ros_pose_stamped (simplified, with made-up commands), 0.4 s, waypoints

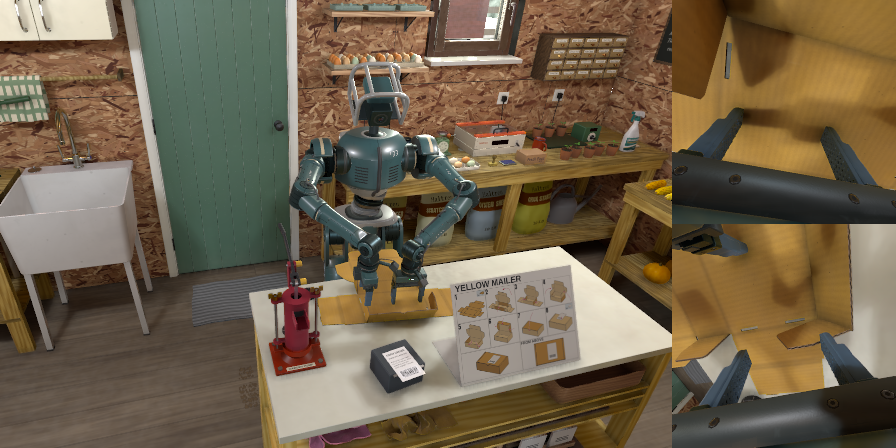R 541 -128 96, -13 1 -99, 99 -1 -13, 79. L 497 41 15, 0 0 -100, -1 -100 0, 89. Base. Camera 1770 -471 1090, -85 16 -50, 17 98 3
right_pose: {position: {x: 0.5413, y: -0.1283, z: 0.0957}, orientation: {x: -0.710, y: -0.701, z: 0.044, w: 0.051}}
right_gripper: {position: 0.0790}
left_pose: {position: {x: 0.4975, y: 0.0409, z: 0.0147}, orientation: {x: -1.000, y: 0.007, z: -0.002, w: 0.001}}
left_gripper: {position: 0.0890}
base: {forward: 0.0000, left: 0.0000, turn_left: 0.000}

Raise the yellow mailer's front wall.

right_pose: {position: {x: 0.5150, y: -0.1278, z: 0.0897}, orientation: {x: -0.699, y: -0.687, z: 0.135, w: 0.144}}
right_gripper: {position: 0.0542}
left_pose: {position: {x: 0.4976, y: 0.0405, z: -0.0052}, orientation: {x: -1.000, y: 0.007, z: -0.002, w: 0.003}}
left_gripper: {position: 0.0902}
base: {forward: 0.0001, left: 0.0005, turn_left: 0.000}
